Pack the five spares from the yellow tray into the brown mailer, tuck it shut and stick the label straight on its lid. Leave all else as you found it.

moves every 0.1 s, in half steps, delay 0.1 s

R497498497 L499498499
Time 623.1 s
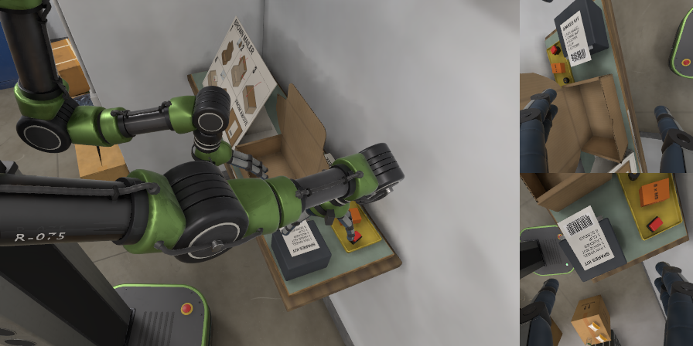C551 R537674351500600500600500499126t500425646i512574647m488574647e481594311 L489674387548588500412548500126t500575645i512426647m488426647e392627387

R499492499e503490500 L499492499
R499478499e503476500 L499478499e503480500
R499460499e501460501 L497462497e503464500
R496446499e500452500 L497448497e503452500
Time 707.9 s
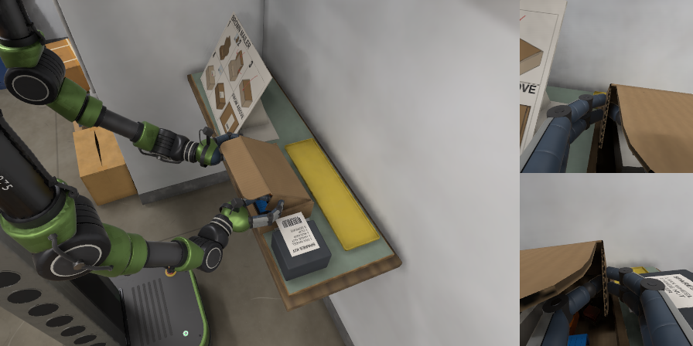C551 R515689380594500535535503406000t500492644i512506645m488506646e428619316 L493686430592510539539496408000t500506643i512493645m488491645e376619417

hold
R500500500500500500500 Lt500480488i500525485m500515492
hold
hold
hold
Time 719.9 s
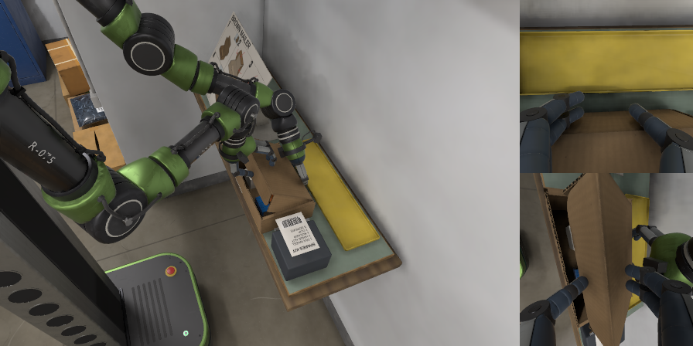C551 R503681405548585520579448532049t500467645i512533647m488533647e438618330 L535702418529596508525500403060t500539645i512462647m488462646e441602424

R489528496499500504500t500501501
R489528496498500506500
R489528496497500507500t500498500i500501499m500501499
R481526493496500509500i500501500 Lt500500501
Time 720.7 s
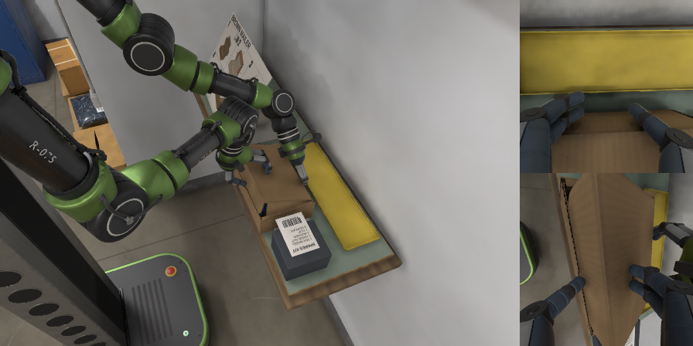C551 R499689403542589517582454533060t500462646i512539647m488539646e439618330 L535702418528596507525500403061t500540646i512462647m488462646e441603423

R479522492495500513500t500495500i500504500m500504500 Lt500499499
R482522491496500509500t500496500i500503500m500503500
R485522494497500507500
R487524495i500499500
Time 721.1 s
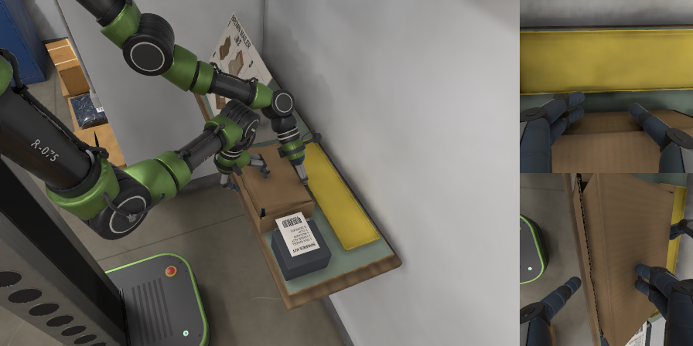C551 R496693402536592515585461534073t500456645i512547646m488547646e439617331 L535702418528596507525500403060t500539646i512462647m488462646e441603424

R489524496m500498500
R491524496i500496500m500496500
R493522495m500495501
R494520498i500495501
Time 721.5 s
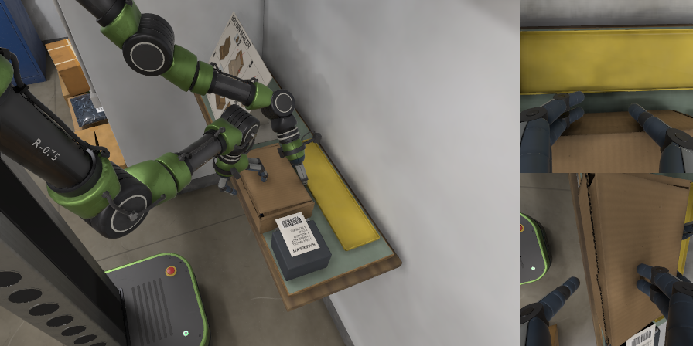C551 R494697401535593514586462535076t500455645i512548646m488548646e440617332 L535702418528596507525500403060t500539645i512462647m488462646e441603423

R497516497i500494501m500494501
R496512499
Ri500494500m500494500
Rm500494500
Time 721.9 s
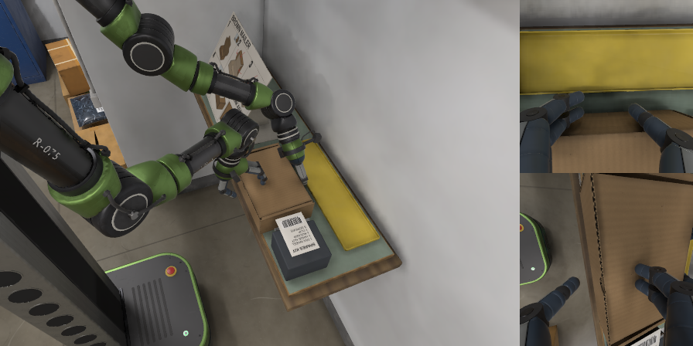C551 R494699401535593515586462534074t500455645i512546647m488546647e440617332 L535702418529596507524500403060t500539645i512462647m488462646e441603423

Ri500494500 Lt500501500
Rm500493500
Ri500494500
R495502496m500493500
R495496496i500493500
R500490500497502503500m500492500
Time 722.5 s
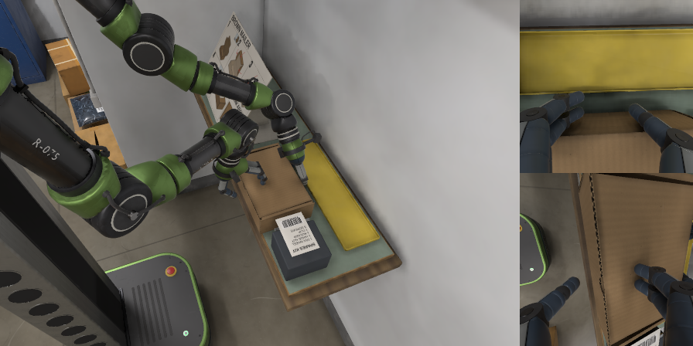C551 R494699401536592515586462534073t500455645i512545647m488545647e440617332 L535702418529596507524500403060t500539645i512462647m488462646e441603424

R510486506
R522486511499502502500
R527490513i500502500m500502500
R527494513i500504500m500505500
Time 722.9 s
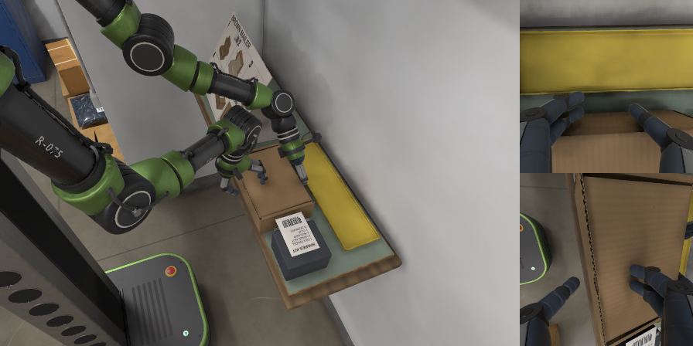C551 R496697402535593513587463534066t500455645i512539647m488538647e441617333 L535702418529596507524500403060t500539645i512462647m488462646e441603424

R524496511i500505500
R519498507
R511498504m500502500
R507500503 Lt500500501
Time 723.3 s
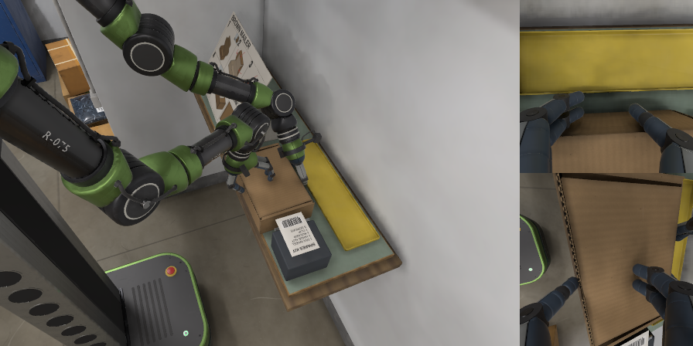C551 R500697404534593514587463534072t500454645i512544647m488543647e444615337 L535702418529596507524500403060t500539645i512462647m488462646e441603423

hold
Rt500502501
Rt500503501
Rt500504501
R500498500t500505500 Lt500500499
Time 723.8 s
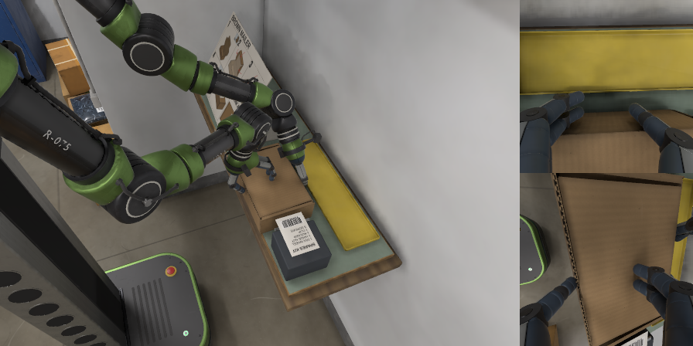C551 R501697404534593513587464534074t500452646i512544647m488544647e445615338 L535702418529596507525500403060t500539646i512462647m488462646e441603423

hold
R504498501t500505500
R507498503t500505500 L494498498
R509498504
R509498505t500506500 L494498500
R505498508 L492498503
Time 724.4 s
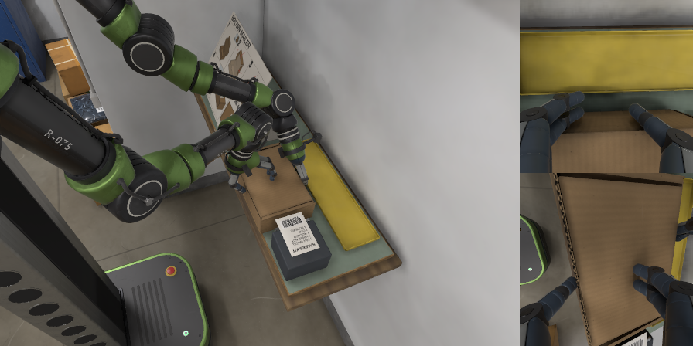C551 R502697404534593513587464534074t500453645i512544647m488544647e446615338 L535702418529596508525500403060t500539645i512462647m488462646e441603423

R502498516t500508500 L491500512
R496498526 L488500521
R494498536t500509500 L483500532t500499500
R492498544t500509500 L480500541
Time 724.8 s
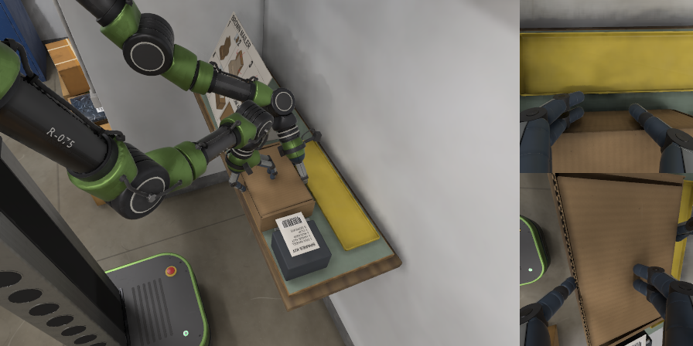C551 R502697406533593513587464534074t500452645i512544647m488544647e447614340 L535701420529596508525500403060t500539645i512462647m488462646e441603424

R491498550t500510500 L478500545
R491496552 L478500547
R491496552t500511500 L479500548
R491496550 L480500546
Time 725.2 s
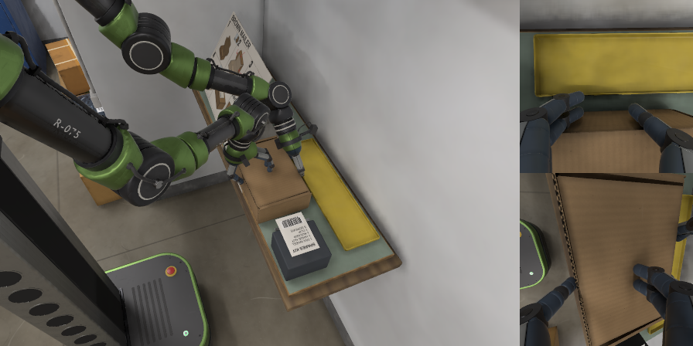C551 R499697413533593513587464534074t500452645i512544647m488544647e448612345 L533701427529596507525500403060t500539645i512462647m488462646e438604427

R493498547 L480500541m500500501
R494496538t500511500 L481500533
R495496528t500512500 L482500523
R499496519 L487500512
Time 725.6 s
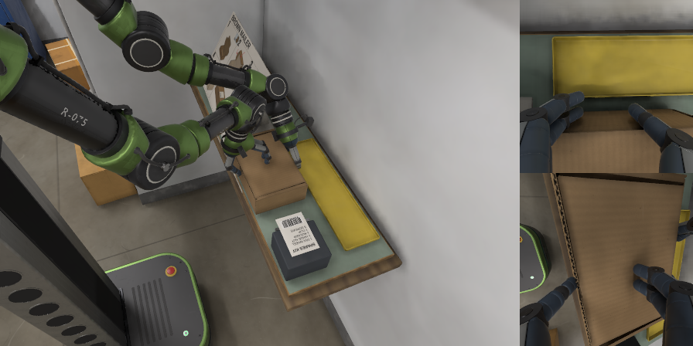C551 R497697421533593513587464534073t500453645i512544647m488544647e450610351 L531701435529596507525500403060t500539645i512462647m488461647e437604430

Rt500512500 Lt500501500
Lm500501499
hold
Rt500512500
hold
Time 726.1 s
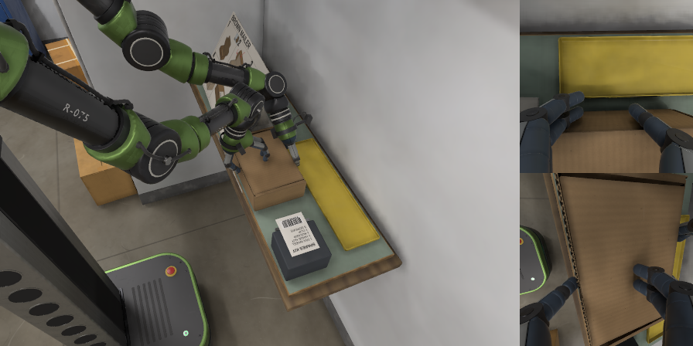C551 R497697423533593513587464534072t500454646i512544647m488544647e450609353 L530701436529596508525500403060t500539645i512462647m488462646e437605431

R504496501 L494500498
R502496501 L500500500
R495496496t500503500i500492500m500492500 L506492502
R486494492t500499500i500488500m500488500 L513476505
R477488481i500488500m500488500 L507448509499498502500t500492500i500508500m500508500
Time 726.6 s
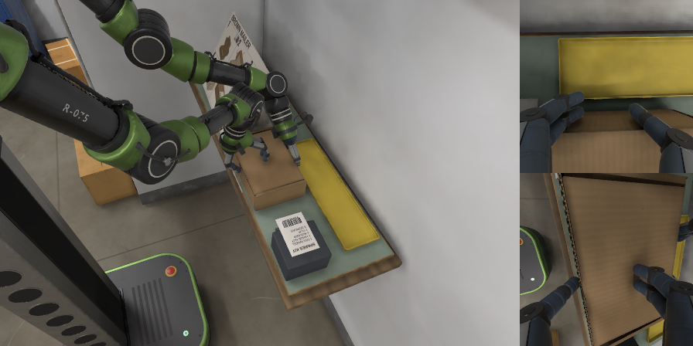C551 R497697423534593513587464534069t500456646i512543647m488543647e450609352 L531701437528596507525500403060t500539645i512462647m488462646e438604431

R472480466499502497500i500488500m500488500 L492418516495496507500t500488500i500512500m500512500
R478474446497514492500i500488500m500488500 L460398521491490518500t500488500i500512500m500512500
R490474427489534483500i500488500m500488500 L426384529488484532500t500494499i500504499m500504499
R500480410485558473500t500503499i500498499m500498499 L415390531489482541500t500483495i500514497m500513497
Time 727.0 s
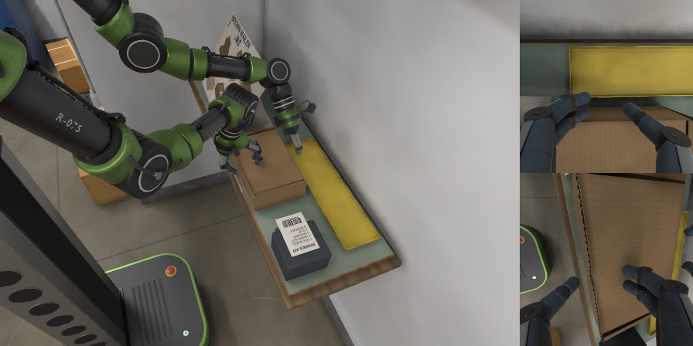C551 R493695418536593512587462532056t500455646i512528647m488528647e446613346 L530691439525597505527499404041t500529646i512472647m488472647e433607431

R512488397478578462500t500515498i500493497m500493497 L423408528489484541500t500498500i500502500m500501500
R518496393476592456500t500506500i500495500m500495500 L445438520492488531500t500489497i500510498m500509498
R525498392477600455500t500511500i500497501m500497501 Lt500505502i500498501m500498501
R527500392479604455500t500511500i500498501m500498501 Li500498501m500499501
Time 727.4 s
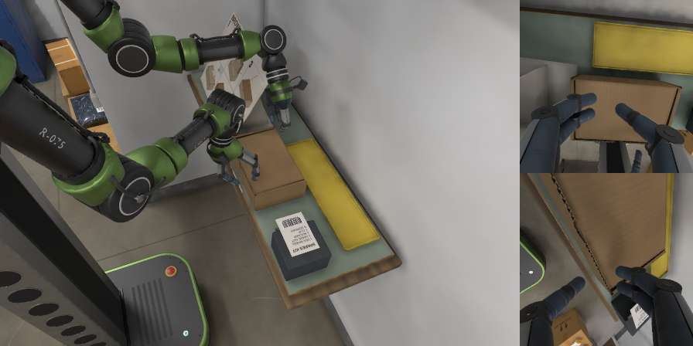C551 R495692402552584485585448503038t500464645i512519645m488519645e440616337 L517675443504600500536499407025t500520644i512479646m488478645e427610432

R527500392481606456500t500512500 L497496501500500504500
R528498395483604455500t500512500 L498496499t500502501
R528498399486602454500t500505499i500494499m500494499
R528498412489590457500t500515494i500486495m500486495
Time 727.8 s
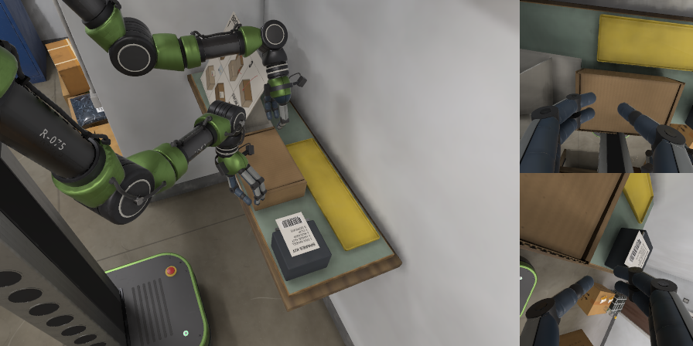C551 R499692385551569449564429469026t500474645i512518646m488518646e440616337 L516673444500600500537500407029t500524645i512478646m488478646e428609432

R522498431492572465500t500502500i500501500m500500501
R515500455494548476500t500509498i500495499m500495499
R507498477498526489500t500496504i500507503m500508503
R502498490t500497502i500505502m500505501
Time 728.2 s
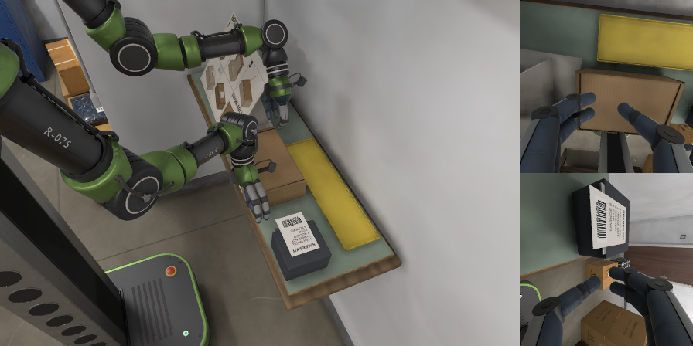C551 R504691370531554422522416451011t500484643i512512645m488512645e444615339 L516673444500600500537500407030t500524645i512477647m488477646e428609432

Rt500496502
hold
hold
hold
hold
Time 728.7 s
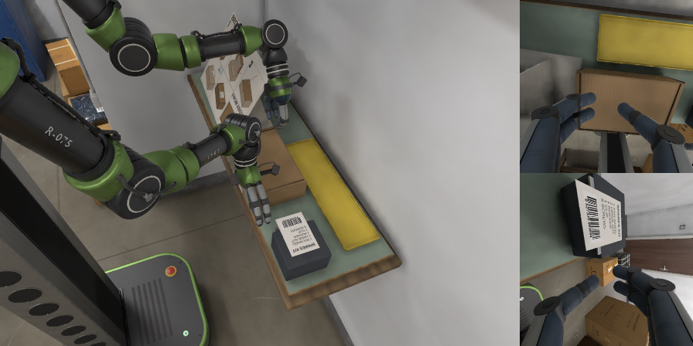C551 R504691369529553420519415450018t500482645i512517647m488517647e445615339 L516673444500600500537500407030t500524645i512477647m488477646e428609432

hold
L499500497
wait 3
R504506500
R513514501
R526524504499500497500
R536528507
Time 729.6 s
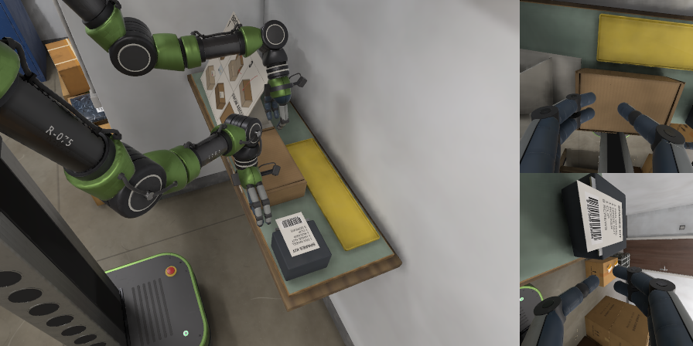C551 R505692369529553420519415450018t500482645i512517647m488517647e445614340 L516673444500600500537500407030t500524645i512477647m488477646e428609432

R545522511
R551514513
R553506512502500501500
R551502511
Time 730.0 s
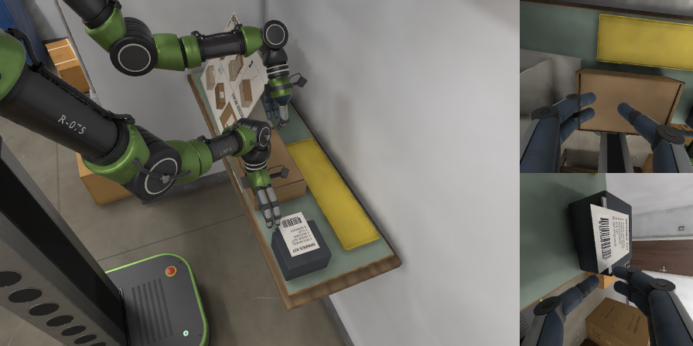C551 R512696371529552420518415451018t500482645i512517647m488517647e452610347 L516673444500600500537500407030t500524645i512477647m488477646e428609432

R545500511
R541498510 L499498497
R533498509
R524496505i500499500
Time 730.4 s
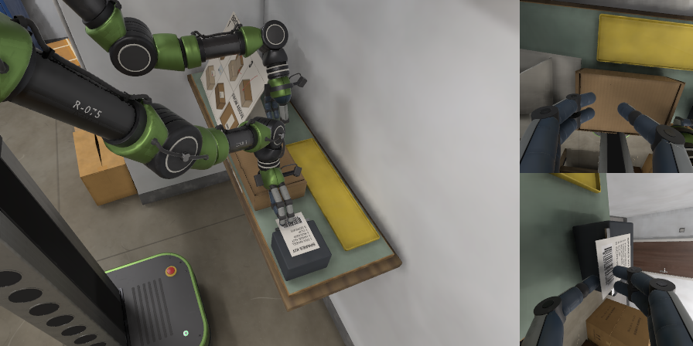C551 R520697373529553420518415451018t500482645i512517647m488517647e461604354 L516673444500600500537500407030t500524645i512477647m488477646e428609432

R515494501t500505499i500496499m500496499
R506490500t500502500i500498500m500498500
Rt500506498i500495499m500495499
R497494497t500499500i500501500m500500501
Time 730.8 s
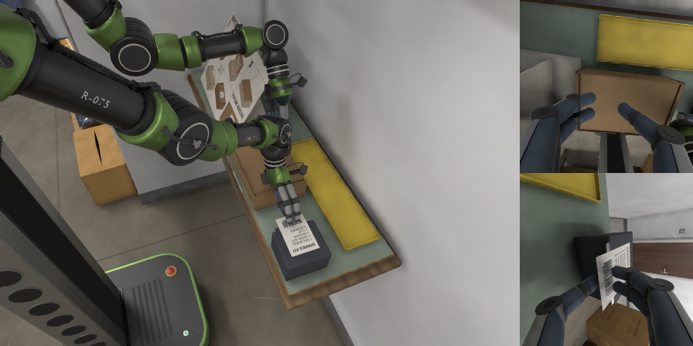C551 R524696374529553420518415450013t500485645i512515646m488515646e464601357 L516674444500600500537500407030t500524645i512477647m488477646e428609432

Ri500501500
Rt500501501i500497500m500497500
Rt500503501m500495500
Rm500495500
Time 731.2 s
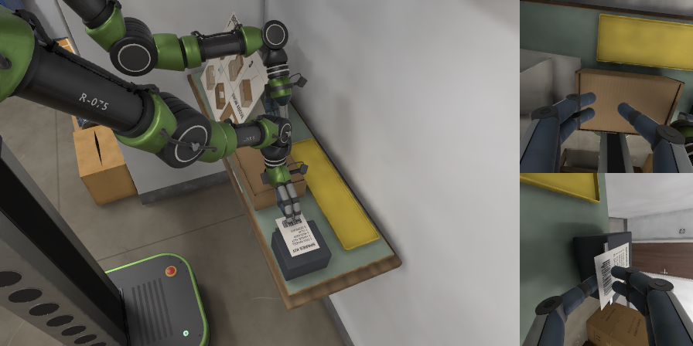C551 R524696374529553420518415450012t500485645i512514646m488514647e464602356 L516673444500600500537500407030t500524645i512477647m488477646e428609432

Rt500504500i500496500m500495500
Rt500505500i500496500m500495500
Rt500505500i500496500m500495500
Rt500505500i500496500m500499500
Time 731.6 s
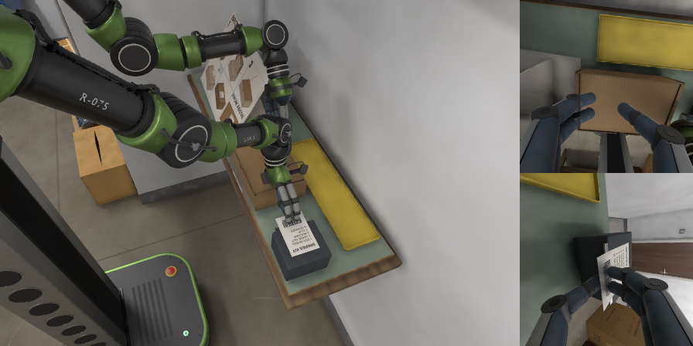C551 R524696374529553420518415450002t500489645i512509646m488508647e464602356 L516673444500600500537500407030t500524645i512477647m488477646e428609432

R497494501t500504498i500498499m500496498
R496490505t500512494i500492496m500489495
R494482510t500519488i500485492m500482491
R492474516t500520488i500483492m500480490
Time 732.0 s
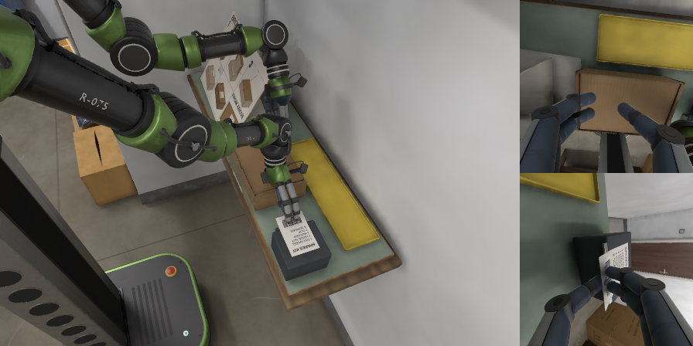C551 R524696374529553420518415450000t500492645i512508646m488507647e464602356 L516673444500600500537500407030t500524645i512477647m488477646e428609432

R489462522i500483492
R488454521t500517491
R487444523i500482491
R487438527
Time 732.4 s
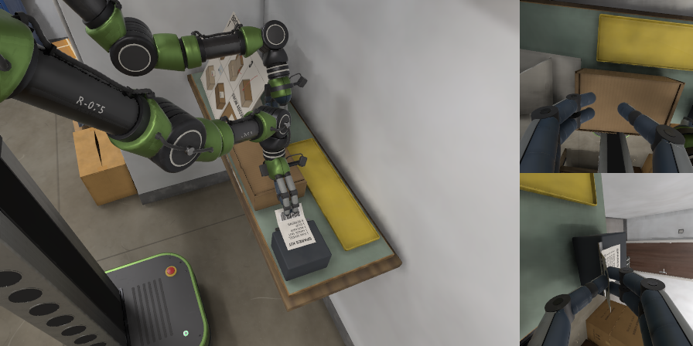C551 R523690377529553420518415450000t500495643i512507646m488506647e461604355 L516673444500600500537500407030t500524645i512477647m488477646e428609432

R487434529
R488430532
R488432525
R490440520
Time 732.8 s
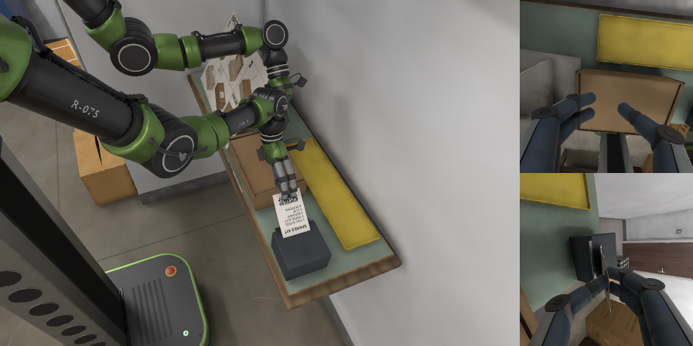C551 R521680383529553421518415450000t500495643i512507646m488506647e458606354 L516673444500600500537500407030t500524645i512477647m488477646e428609432

R495460509
R497480503
hold
hold
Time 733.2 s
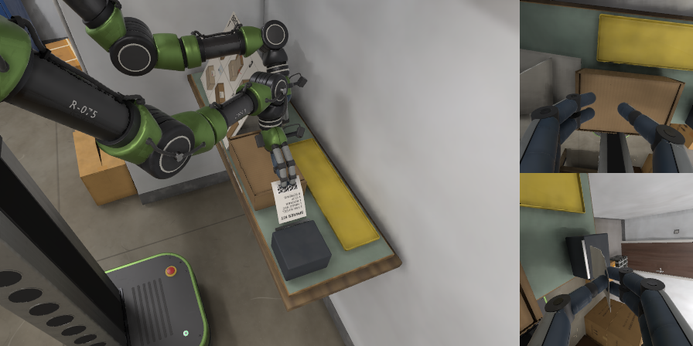C551 R520672385529553420518415450000t500495643i512507646m488506647e456606354 L516673444500600500537500407030t500524645i512477647m488477646e428609432

hold
R491496507501486496500
R482496519502466494500
R468494537504438489500
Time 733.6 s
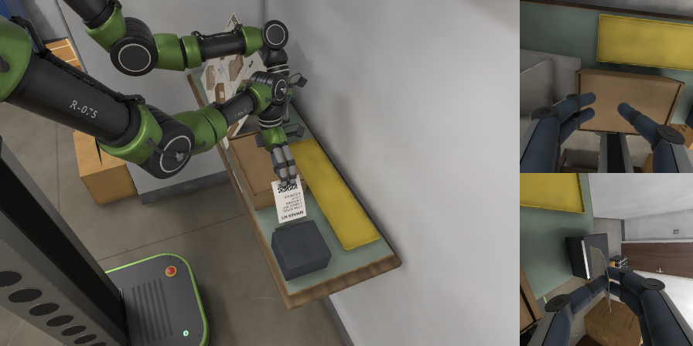C551 R520672386530553421519415450000t500495643i512507646m488506647e456607354 L516674444500600500537500407030t500524645i512477647m488477646e428609432

R459492551506414485500t500516492m500481490
R450492562505396482500
R448494568503388482500
R448498572499386480500
